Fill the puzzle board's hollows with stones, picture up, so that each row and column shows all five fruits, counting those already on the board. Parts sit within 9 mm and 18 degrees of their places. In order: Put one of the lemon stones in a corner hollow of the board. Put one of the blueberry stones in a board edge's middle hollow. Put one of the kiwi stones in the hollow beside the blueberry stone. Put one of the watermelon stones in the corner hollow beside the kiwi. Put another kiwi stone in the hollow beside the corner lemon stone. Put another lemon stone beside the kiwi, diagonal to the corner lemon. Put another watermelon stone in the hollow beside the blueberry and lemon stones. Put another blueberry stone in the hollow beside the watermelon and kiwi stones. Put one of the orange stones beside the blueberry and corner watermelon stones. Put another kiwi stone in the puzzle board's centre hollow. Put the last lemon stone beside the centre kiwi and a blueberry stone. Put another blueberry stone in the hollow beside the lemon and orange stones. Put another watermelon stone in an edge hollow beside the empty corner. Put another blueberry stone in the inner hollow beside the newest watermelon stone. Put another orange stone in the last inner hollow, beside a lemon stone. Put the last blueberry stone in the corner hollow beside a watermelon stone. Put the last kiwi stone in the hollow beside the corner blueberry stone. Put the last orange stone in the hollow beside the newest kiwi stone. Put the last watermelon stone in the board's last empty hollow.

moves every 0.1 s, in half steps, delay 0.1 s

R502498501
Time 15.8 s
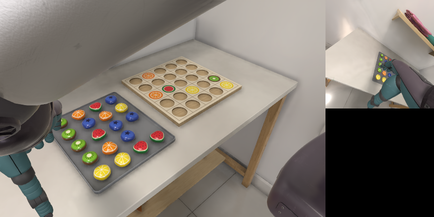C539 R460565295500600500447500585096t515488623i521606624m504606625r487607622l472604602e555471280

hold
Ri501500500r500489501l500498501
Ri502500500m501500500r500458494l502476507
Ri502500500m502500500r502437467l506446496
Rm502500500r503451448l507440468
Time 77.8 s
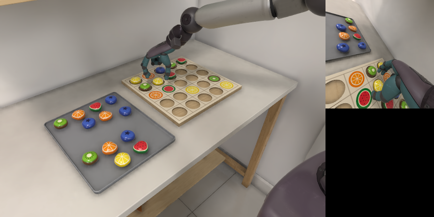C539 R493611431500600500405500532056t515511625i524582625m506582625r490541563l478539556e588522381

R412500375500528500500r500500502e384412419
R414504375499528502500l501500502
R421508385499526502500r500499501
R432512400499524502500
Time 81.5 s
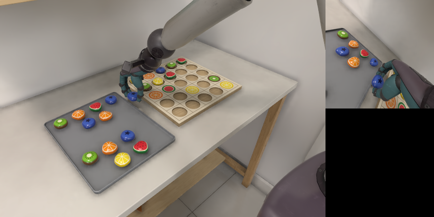C539 R479612409499600500427499568036t515519624i524570626m506571625r490540558l479541552e556503355

R588490608500552500500r499501499l500501499
R587494610500552500500i499495499
R589498611500552500500t501512498r500501499e491516516
R589498611500550500500r500501499e491520522
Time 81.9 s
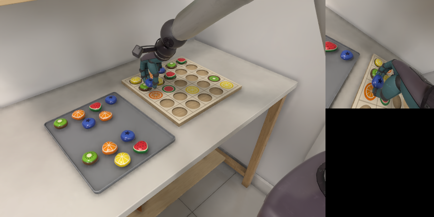C539 R494611430499600500453500588036t514520624i524570626m506570625r490541557l478542551e556503355

R589498611502550501500e491524527
R589498611503552499500e489530528
R588502608501552498500e489536532
R585502605501550498500
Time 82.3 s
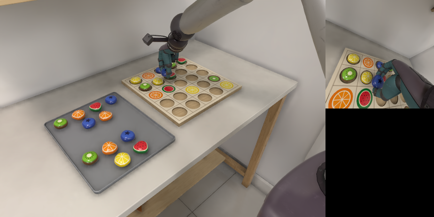C539 R508611448500600500480500598036t515520624i524570626m506570625r490542556l478542551e555508359

R575506592500544500500
R564508577502536501500
R547512555502526501500
R531514536502516501500
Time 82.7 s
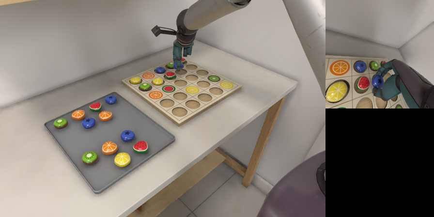C539 R520612462500600500502500600036t515520624i524570626m506570625r490542556l478542551e554514365

R515518517500508500500
R508522507
R504524501
R500524500
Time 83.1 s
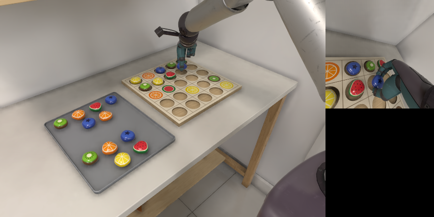C539 R521615464500600500505500600036t515520624i524570626m506570625r490542556l478542551e553516367

R501520498
R501514498
hold
hold
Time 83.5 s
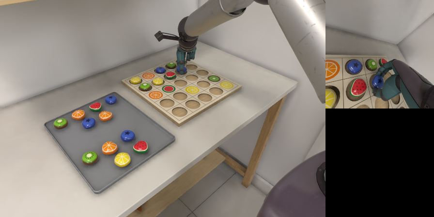C539 R521619464500600500505500600036t515520624i524570626m506570625r490542556l478542551e552518368

hold
Rt501509499i500496499m500496499r500501499
R501494498t500503500i500499500m500498500r500501500
R501486498t500499500i500501500m500501500r500499500
R498476495t500497500i500503500m500503500r500499500
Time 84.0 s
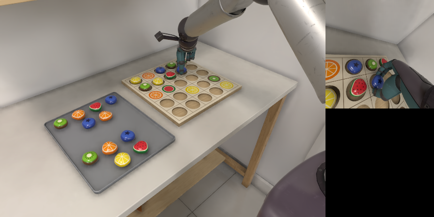C539 R521619464500600500505500600037t515519625i524570626m506571626r490543556l478542551e552518368

R484466481500502500500t500495500i500505500m500505500
R466460461t500491500i500512500m500511500r500500503l501498502
R441464433500504500500t500495500i500510500m500509500r500499503l501497503
R423472413i500506500r500499507l500498505
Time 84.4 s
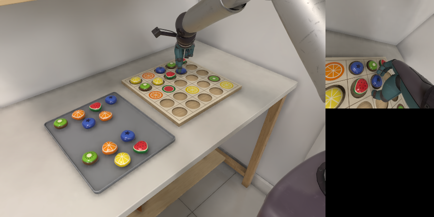C539 R517613459500600501506500600055t514511625i524581626m506581626r490541559l479540553e550514363

R411484400500504500500
R406490396l500500503
R404494395500504500500r500500502e448490432
R404496395r500500502l501500502e451494435
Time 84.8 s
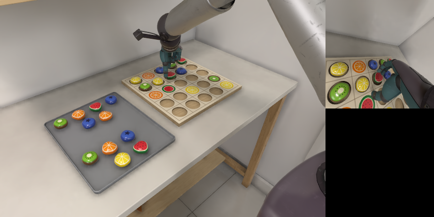C539 R503611445500600501508499600057t514511625i524582626m507583626r490540564l478539557e543511354

R406498396500504500500r500500502e454498437
R405500393l500500502
R405500393500504500500l500500501
R404498395500504500500
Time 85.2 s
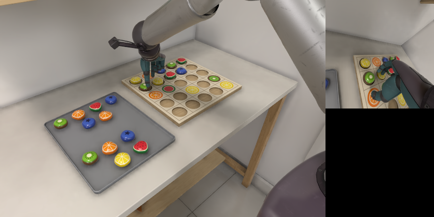C539 R486611426500600501510499599057t514511625i524582626m507583626r490540566l479539559e533510340

R404498395
R406500396500504500500
R406502396
R408504396500504500500
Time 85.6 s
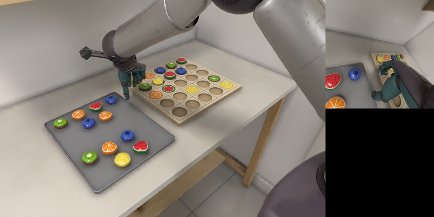C539 R470611409500600501513499599057t514511625i524582626m507583626r490540566l479539559e526513330

R415510406
R428514417
R450518441498502499500
R469518464
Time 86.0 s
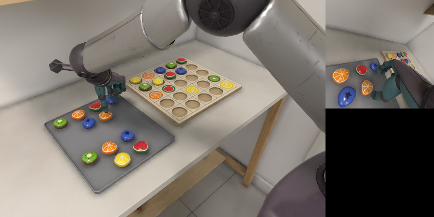C539 R457613395500600501514499599057t514511625i524582626m507583626r490540566l479539559e520518324

R487514484
hold
R500502496
hold
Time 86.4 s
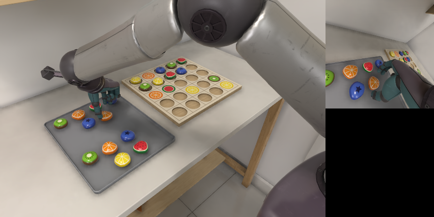C539 R455615393500600500514499599057t514511625i524582626m507583626r490540566l479539559e519520323

hold
hold
R504518500
R505536498
R507544499
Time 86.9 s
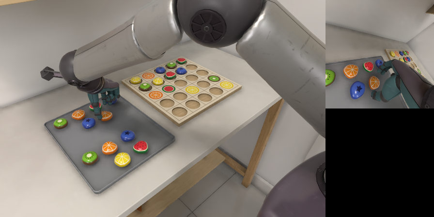C539 R455616393500600500514500599057t514511625i524582626m507583626r490540566l479539559e518521323

R505536498
R503520499e495510507
hold
hold
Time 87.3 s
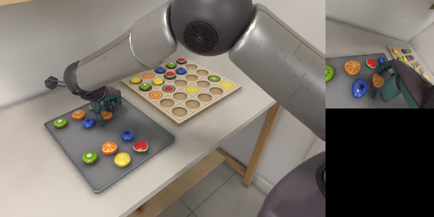C539 R455622392500600500514500599057t514511625i524582626m506583626r490540566l479539559e517523323

Rt501501500m500499500
hold
hold
Rt501511500i500488500m500488500
hold
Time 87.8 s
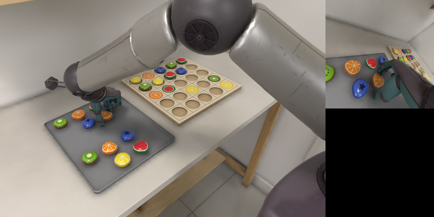C539 R455622392500600500514500599052t514513625i524580626m506579626r490540566l479539559e517523324

Rt501511500i499489500m500489500
Rt500504500
Rt500503499i499497499m500499499
R504502500t501508498i500496498m500498498r500500498l500500498
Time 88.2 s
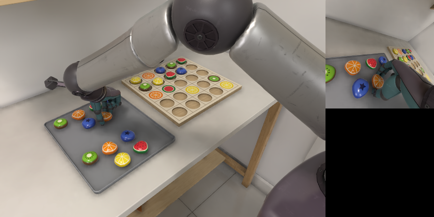C539 R455622392500600500514500599039t515517625i524571626m506571626r490540566l479539559e517523324

Rt501513497i500495498m500496498r500500497l501500497
hold
R504494501i499494499m500495499r500500497l501501497
R504482501502500501500r500500497
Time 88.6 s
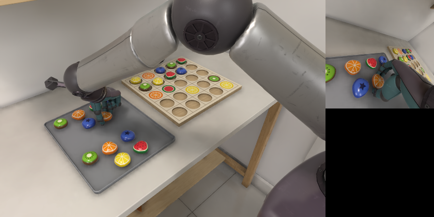C539 R455622392500600500514500599037t515519624i524571625m506570625r490540563l479539556e517522324

R512464509r500500497l500500498
R525442523t500508499i499495499m500497499r500500497l500500498
R550438548l500500498
R574446575500498500500r500501497l500501498
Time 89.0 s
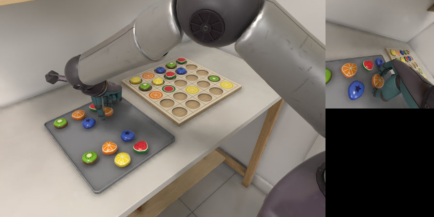C539 R458615395500600501514499599037t515518624i524571625m507570625r491540559l479540553e520518325

R594462594
R603478604500496500500t500510499m500496499l500501499
R608488608500496500500t500511498i500494499r499501499l500501499
R607494610t500508499i500495499m500497499
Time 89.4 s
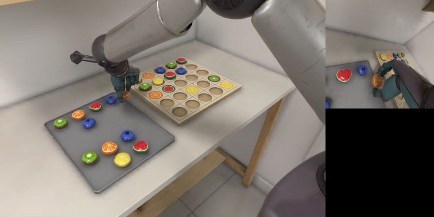C539 R473611411500600501512499599037t515519624i524571625m507570625r490541557l478541552e528512332

R610496608500496500500r499501499
R608498608r500501499
R610498608
R607498610502496501500e553498573
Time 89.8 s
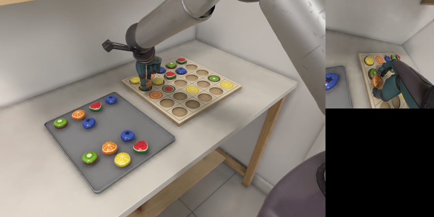C539 R488611427500600500511500599037t514518624i524571625m507571625r490542556l478541551e533510339

R607498610
R608498608500496500500
R608498608
R610498608500496500500
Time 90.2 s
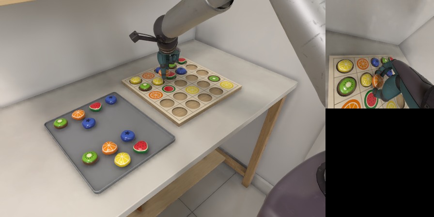C539 R508611447500600500509500600037t514518624i524571625m507571625r490543556l478541551e544510354

R608500608
R608500608502496501500
R598502599
R586508586
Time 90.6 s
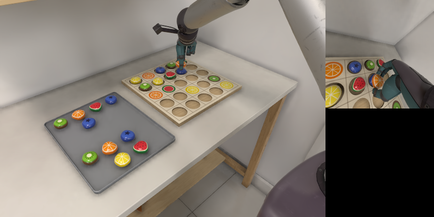C539 R525611464500600500507500600037t514518624i524571625m507571625r490543556l478541551e555514366

R567510565
R547514545500498500500
R526516526
R513522510
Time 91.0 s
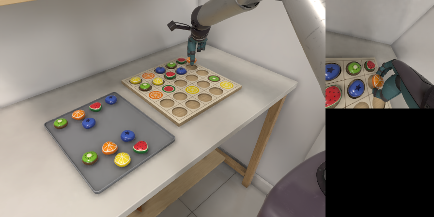C539 R534613474500600500506500600037t514518624i524571625m507571625r490543556l478541551e561518372

R504524501
R503524499
R501522498
R500516500t502508499i499496500
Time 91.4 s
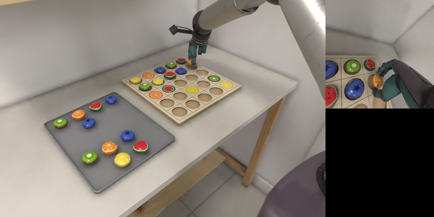C539 R534617474500600500506500600037t514518624i524571625m507571625r490543556l478541551e561520374

R501510498
hold
hold
hold
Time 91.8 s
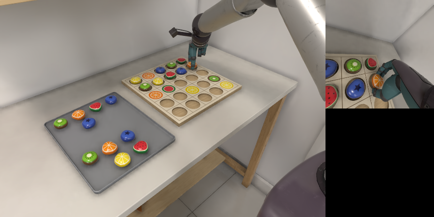C539 R534619474500600500506500600038t516518624i524571626m507570625r490543556l478541551e560521374

hold
R500496500t500504500i500498500m500498500
R500494500t499500500i500499500m500499500
R501486498t500498500i500502500m500502500
R500476494t500496500i500504500m500504500
R488464476500494500500t500492500i500512500m500511500r500499502l500499501
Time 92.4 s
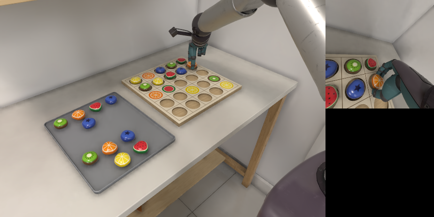C539 R534618474500600501506499600042t515516624i524573626m507573625r490543556l478541551e560520374

R470456451500488500500t500495500r500497503l501497503
R448460419500480500500t500498500i500506499r500498506l501498505
R434470396500476500500i500501499r500499504l500499503
R426484382500472500500r500500503l500500502
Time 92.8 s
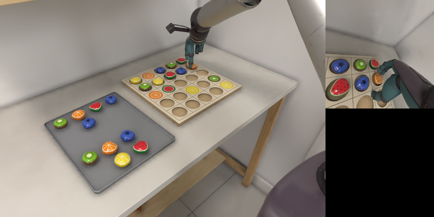C539 R529612466500600501499499600057t515511624i524583625m507582625r490540561l479539555e560515369

R422492376500470500500r500500502l500500502e484448438
R421496374499470502500r500500502
R421498374499470502500r500500502l501500502
R421498374499470502500r500500502l501500502
